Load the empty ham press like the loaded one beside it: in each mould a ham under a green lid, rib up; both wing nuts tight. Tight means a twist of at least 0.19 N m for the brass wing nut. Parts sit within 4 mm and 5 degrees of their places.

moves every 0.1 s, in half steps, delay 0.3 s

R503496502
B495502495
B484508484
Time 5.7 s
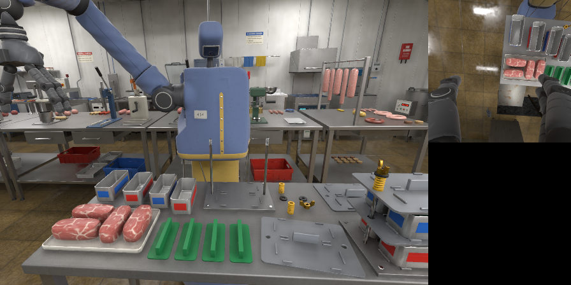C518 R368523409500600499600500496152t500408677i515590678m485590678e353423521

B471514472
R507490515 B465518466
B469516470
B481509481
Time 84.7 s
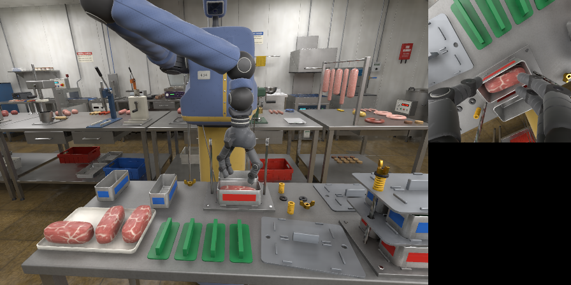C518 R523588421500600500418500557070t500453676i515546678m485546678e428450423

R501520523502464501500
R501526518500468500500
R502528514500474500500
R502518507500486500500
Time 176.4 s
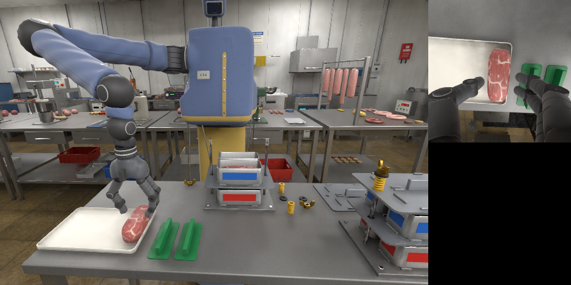C518 R439603393501600500600499493062t500457677i515542678m485542678e358472450

R502504501497500500500
hold
hold
Rt500504500i500496500m500496500
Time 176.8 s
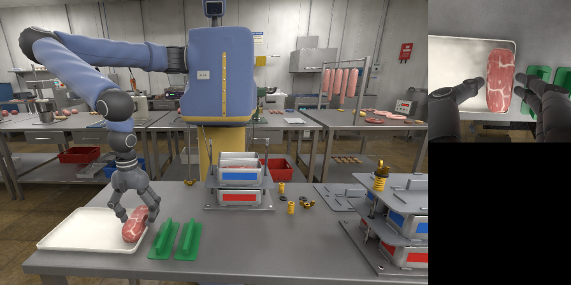C518 R439611393501600500600499492062t500457677i515542678m485542678e359477449

Rt500511500i500489500m500489500
Rt500505499i500496499m500496499
Rt500501500i500501500m500499500
Rt500508498i500494499m500494499
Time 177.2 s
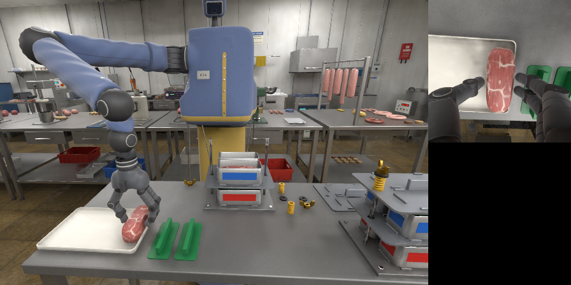C518 R439611393501600500600499492058t500459677i515540678m485540678e358477449

Rt500517496i500487498m500487498
Rt500523493i500482496m500483496
Rt500522494
Rt500522494i500483496m500483496
R503496502
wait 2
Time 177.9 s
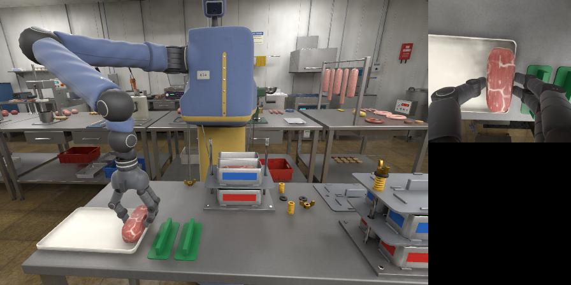C518 R439611393501600500600499492050t500464676i515536678m485536678e358477449

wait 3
R503494502
hold
hold
R504468501500498500500e502480501
R508440503500496500500
R521412505500488500500
R536402512500478500500
R560408517502472501500e531442485
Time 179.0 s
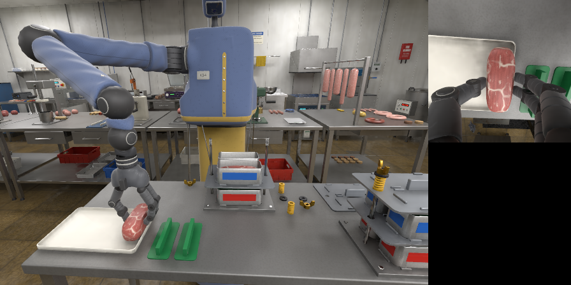C518 R439607393501600500600498493050t500464676i515536678m485536678e358475449

R579424521502470501500e547452473
R597444524502466501500e555464466
R603460529500464500500e563476462
R605464526500462500500e566476462
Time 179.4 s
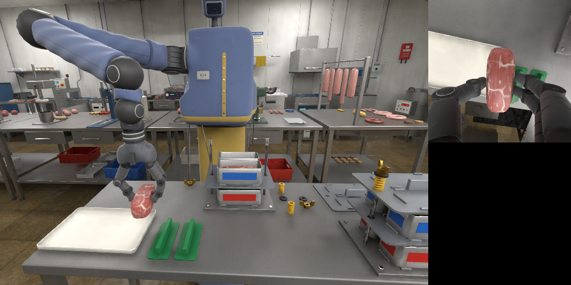C518 R448589396501600500600499509050t500464676i515536678m485536678e361464449

R602464523500462500500e570476462
R597462517500462500500e573476465
R596458511500462500500e573470469
R594454507500462500500e573470472
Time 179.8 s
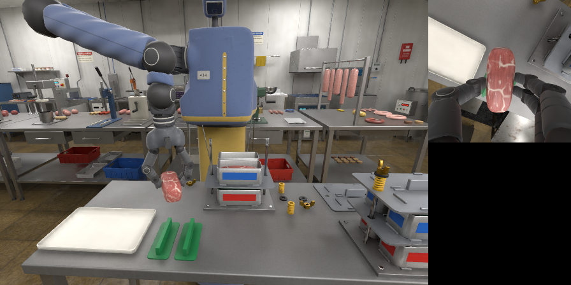C518 R472580401500600500592500539050t500464676i515536678m485536678e378455439

R590452502500462500500e572468476
R589448501500462500500e573470479
R586446501500462500500e572466483
R586450511500462500500e570466487
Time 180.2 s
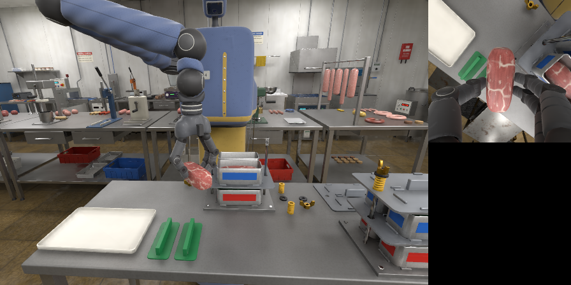C518 R491572403500600500578500563050t500464676i515536678m485536678e395448433

R587452524500464500500e567466490
R580460547500464500500e559468494
R571470569500462500500e551476495
R553484589500462500500e537484497
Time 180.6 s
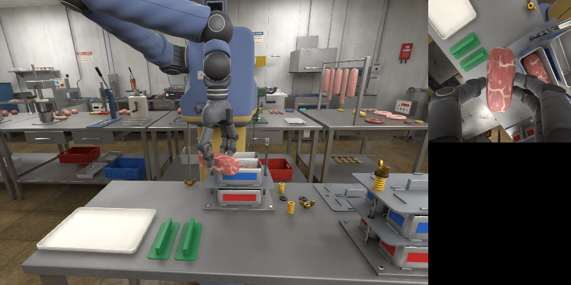C518 R509562405500600500557501582050t500464676i515536678m485536678e411440430

R538498603500462500500e527492497
R526508609500464500500e521498495
R521514610501468498500e522504494
R516520603501472498500e525510493
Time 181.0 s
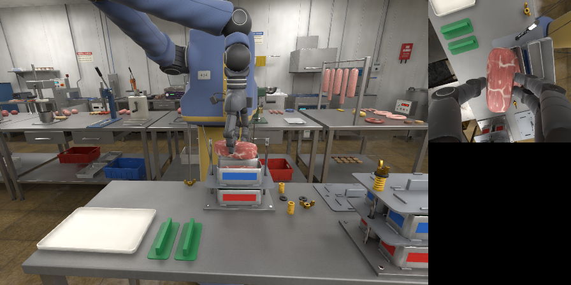C518 R520558419499600499535501593050t500464676i515536678m485536678e419436429

R513526594502476501500e527514490
R512528571502482501500e524520488
R508528546503488500500e517522490
R505516521
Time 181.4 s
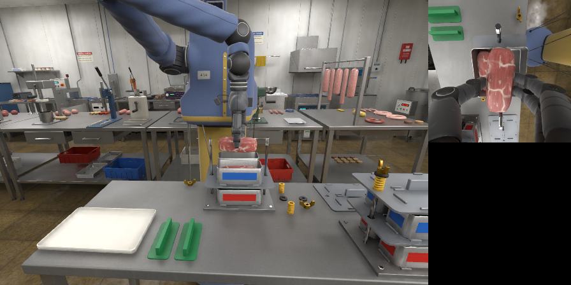C518 R524563444499600498511502599050t500464676i515536678m485536678e427436428

hold
R502496501
hold
hold
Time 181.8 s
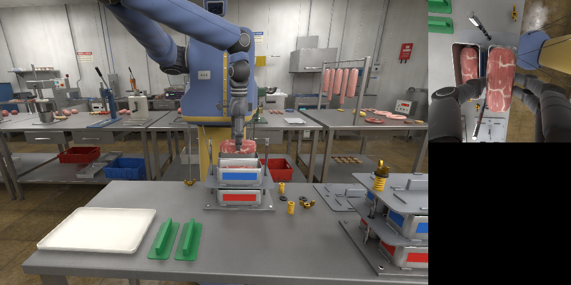C518 R525568450500600499506501600050t500464676i515536678m485536678e429438426

hold
R502498501
hold
hold
hold
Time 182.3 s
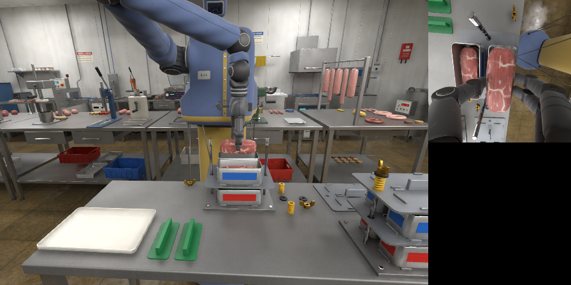C518 R525568450500600499506501600050t500464676i515536678m485536678e429438426

R506506502t500518495i500485496m500485496
R509516502497500500500t500516496i500486497m500486497
R509522502t500515497i500488498m500488498
R504520501500502500500t500513497m500489498
R502518501500502500500i500489498
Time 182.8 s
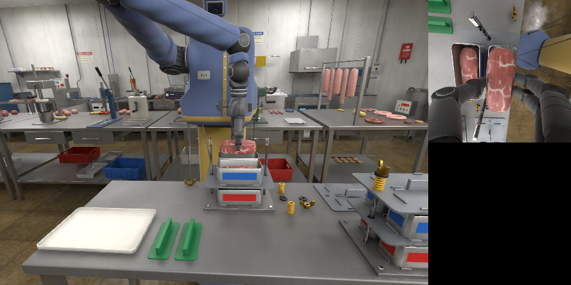C518 R525568450500600499506501600050t500464676i515536678m485536678e430439426

R502516501t500512497i500490498m500490498
R503510502
hold
hold
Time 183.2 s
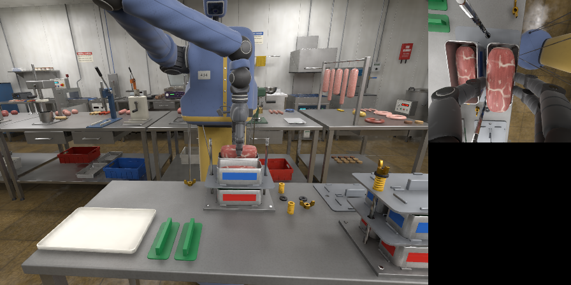C518 R525574449500600499507501600051t500463676i515536678m485536678e432444424

Rt500511498
Rt500501500i500507500m500507500
Rt500501500i500509501m500509501
Ri500509501
Rt500499500i500509501m500509501
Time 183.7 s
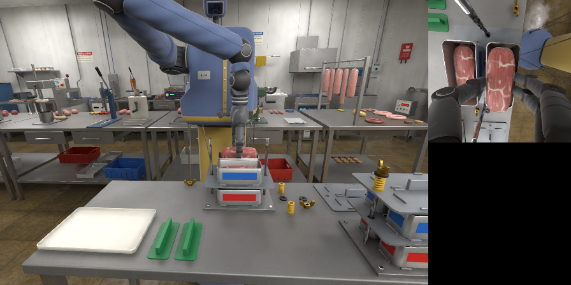C518 R526575450500600499507501600051t500463677i515536678m485536678e432444424

Rt500499500i500509500m500509500
R502500501i500508500m500509500
Ri500507500m500508500
Ri500507499m500507499
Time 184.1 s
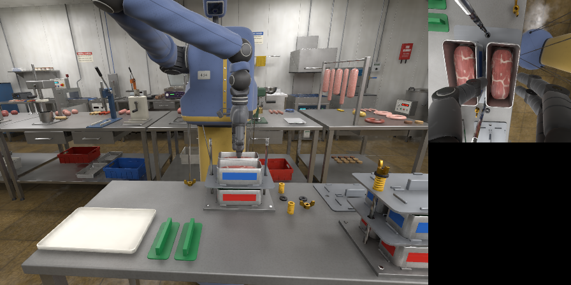C518 R526575450500600499507501600062t500463677i515548679m485547679e432444424

Ri500506499m500506499
Ri500505499m500505499
hold
hold
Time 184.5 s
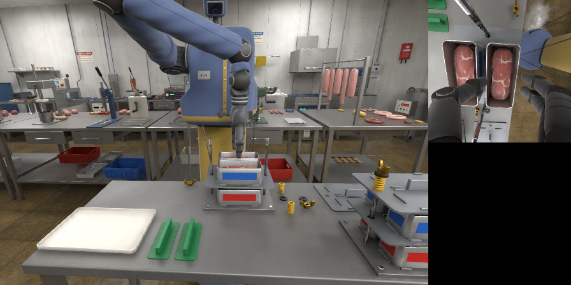C518 R525575449500600499507501600071t500463677i515557679m485557679e432444424

R498476493500506500500t500504500i500496500m500496500
R490456480500514500500t500512500i500488500m500488500
R474450458500522500500t500512500i500488500m500488500
R462456440500530500500t500505500i500488500m500488500e433476520
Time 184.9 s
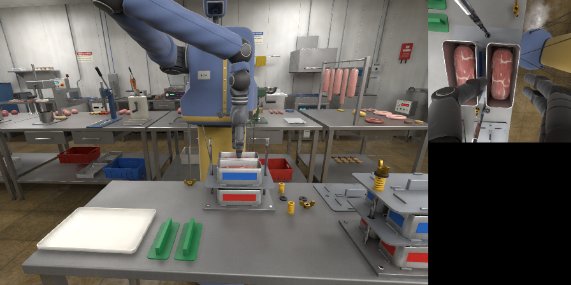C518 R525575449500600499507501600075t500463677i515560678m485560678e432444424

R458466429500536500500t500504500i500488500m500488500e431484519
R458476429500536500500i500488500m500488500e441494516
R461486431500536500500i500488500m500488500e446504512
R463494435502538501500i500488500m500488500e454512508
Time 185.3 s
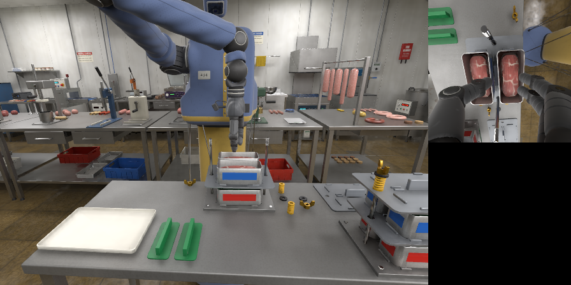C518 R519565439500600499525501597050t500474677i515546678m485547678e419438428

R462504440502538501500i500488500m500488500e458518506
R464512441499536502500i500488500m500488500e462520504
R466522445497536500500t500503499i500499499m500499499e467528501
R469530447500536500500t500501500i500497500m500497500e470536497
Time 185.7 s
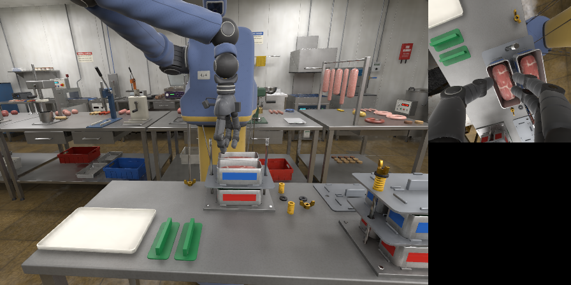C518 R511563426500600500548500588035t500476677i515534678m485534678e411439430

R471536451500536500500t500502500i500498500m500498500e475538497
R472540454499538502500t500505498i500494499m500494499
R475540457497538500500t500499500i500499500m500499500
R473540455498536499500i500499500m500499500
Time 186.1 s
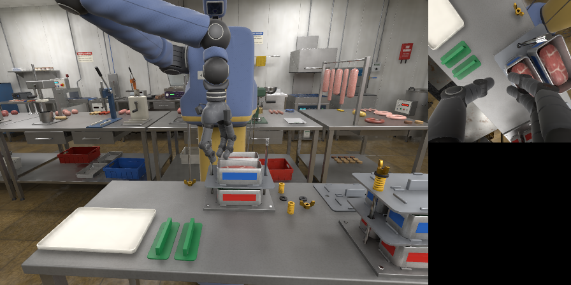C518 R503568414500600501569499572026t500478676i515526678m485526678e404444431

R472542454498536499500
R470544453500536500500
R470544453500536500500e485540497
R470544450497538500500e487538498
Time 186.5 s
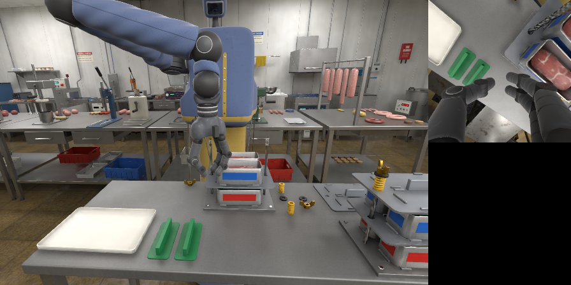C518 R497577403501600501586499550021t500478676i515522678m485523678e399453430

R469548447497538500500e484544498
R468554446498536499500e484552498
R468560449498534499500e491554496
R472564454497530500500
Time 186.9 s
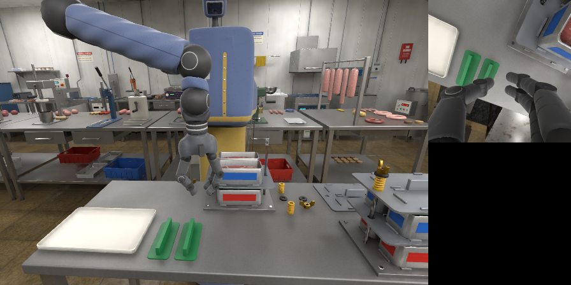C518 R489588391501600501598498522022t500477676i515522678m485522678e395463429

R483558470497522500500
R492546487499514502500
R500524497
R502506501498502499500
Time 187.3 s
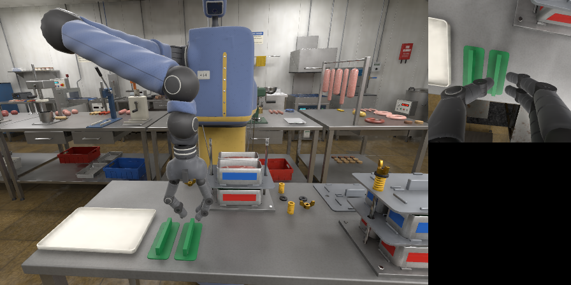C518 R483600381502600501600498500022t500477676i515522678m485522678e394471428

hold
hold
R502516507
R503534510499498502500
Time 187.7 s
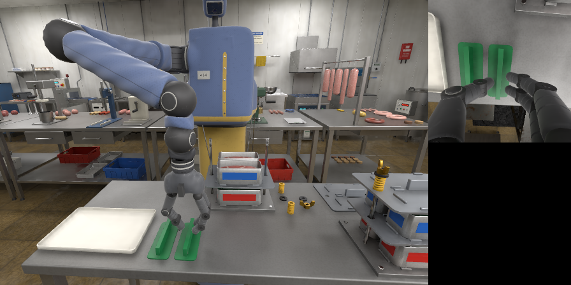C518 R482606379502600500600498493022t500477676i515522678m485522678e394477428

R503538510
R502528504e502518497
R500516503e504508498
R502504501e501502498
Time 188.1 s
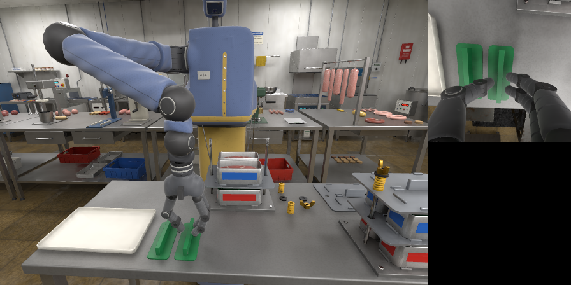C518 R482610380502600500600498494022t500477676i515522678m485522678e394479428

Re500508500
hold
Rt500503500i500496500m500497500
Rt500504500m500496500
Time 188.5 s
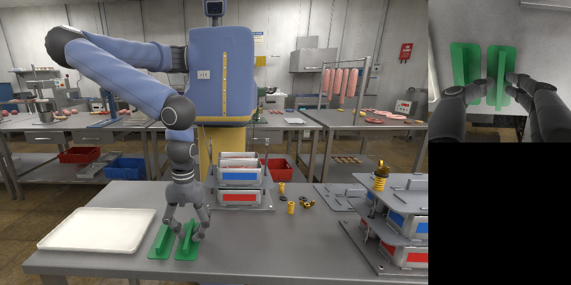C518 R482615380502600500600498494022t500477676i515522678m485522678e395481427

Rt500504500i500496500m500496500
Rt500504500i500496500m500496500
Rt500504500i500496500m500496500
Rt500504500i500496500m500496500
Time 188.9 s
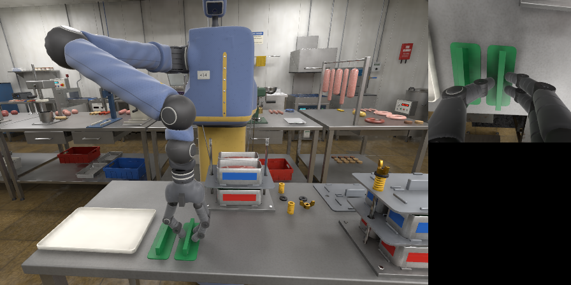C518 R482614380502600500600498494018t500479676i515519678m485520678e394481427

Rt500504500i500495500m500496500
Rt500501500i500499500m500499500
Rt500506497i500496498m500496498
Rt500511495i500491496m500492497
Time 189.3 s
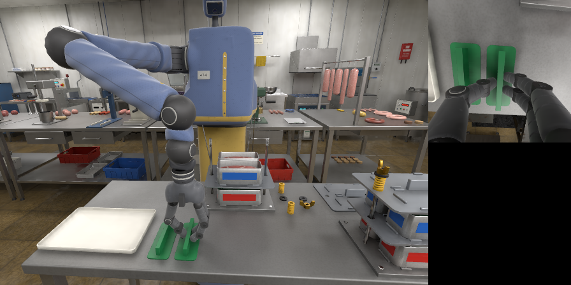C518 R482614380502600500600498494009t500484677i515516678m485516678e394481427

Rt500515493i500488495m500489495
hold
Rm500489496
hold
hold
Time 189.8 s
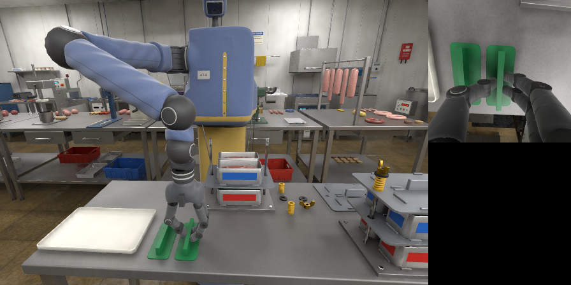C518 R482614380502600500600498494007t500485676i515514678m485515678e394481427

hold
R506470505500494500500
R510442510500486500500
R519422519500474500500e503446502
R526416529500464500500e508436503
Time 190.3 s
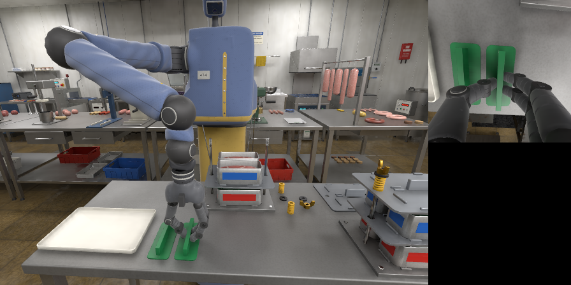C518 R482614380502600500600498494007t500485676i515514678m485515677e394481427

R532418534500462500500
R534428535500462500500
R533438537502460501500
R533442537502460501500
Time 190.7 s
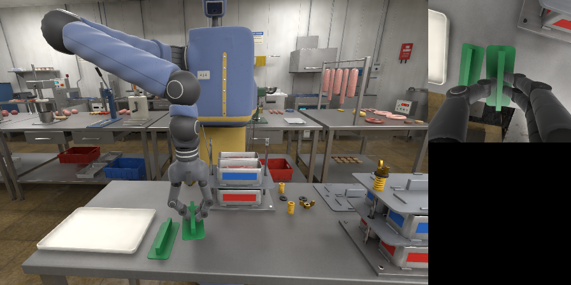C518 R486598385502600499599498515007t500485676i515514678m485515677e394471428

R533444537503462500500
R535444536501462498500e518456503
R534448538500460500500
R534450538502460501500
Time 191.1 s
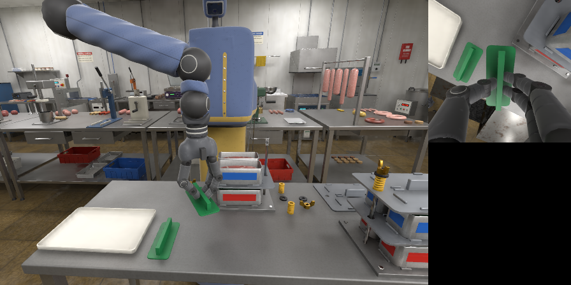C518 R493584393502600500589498546007t500485676i515514678m485515677e397458429

R534452538502462501500
R536454539500462500500
R539454541501460498500
R541454543503460500500
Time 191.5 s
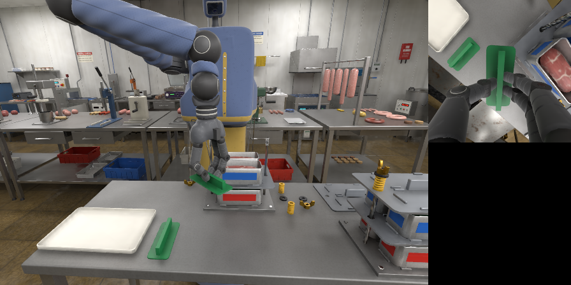C518 R499575400502600501574498567007t500485676i515514678m485515677e401450430

R541458545502462501500e530462503
R546464549500462500500e533464502
R551472555500460500500e538474499
R553484559500462500500e544484495
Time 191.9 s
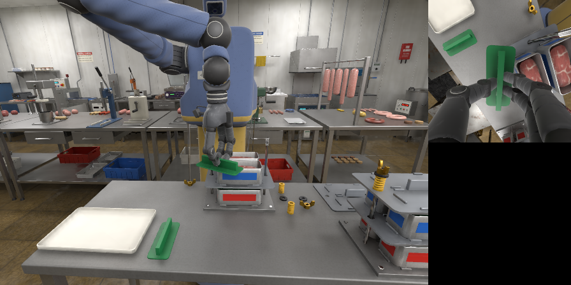C518 R506566408501600502552498585007t500485676i515514678m485515678e406443430

R555508560502462501500e550500487
R552532558503466500500e550518482
R541544543501474498500
R524542525500484500500
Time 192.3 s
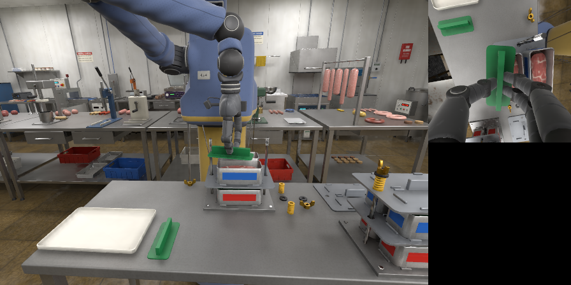C518 R518562422500600501522499597007t500485676i515514678m485515678e418436429

R509524512500492500500
hold
hold
hold
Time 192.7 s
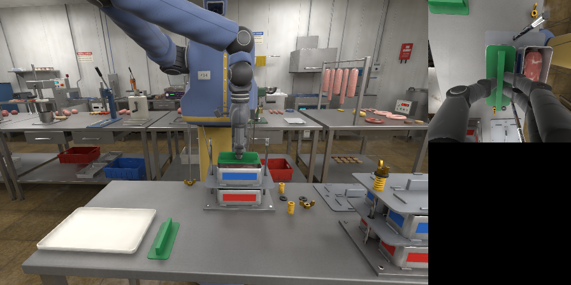C518 R524570427500600502509498600007t500485676i515514678m485515678e424440427

hold
R504502501500498500500
R503506500503496500500
R502508501
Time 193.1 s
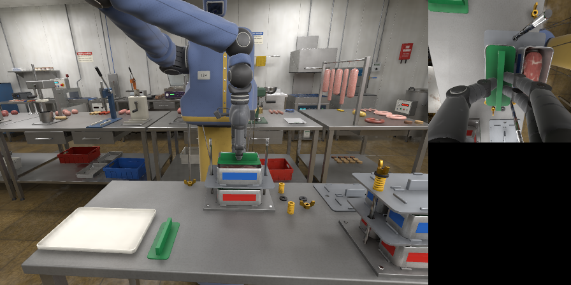C518 R524571428501600502509498600007t500485676i515514678m485515678e425441426

R502508501502498501500
R503508502
R503508502500498500500
R502508501
